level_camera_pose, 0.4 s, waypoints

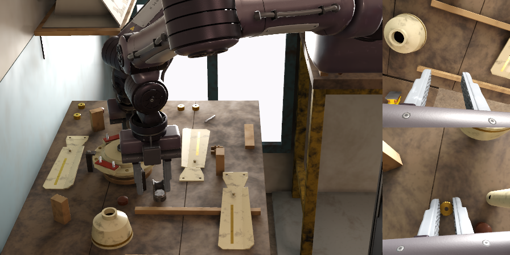R -182 834 1418, -8 91 41, 98 0 21, 18. L -96 719 1009, 0 100 0, 99 0 14, 42. Base. Camera 861, -2 50 86, 100 3 0
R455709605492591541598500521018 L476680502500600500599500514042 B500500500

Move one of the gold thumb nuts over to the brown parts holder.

R473697599490591541595496532010 L476680502500600500599500514041
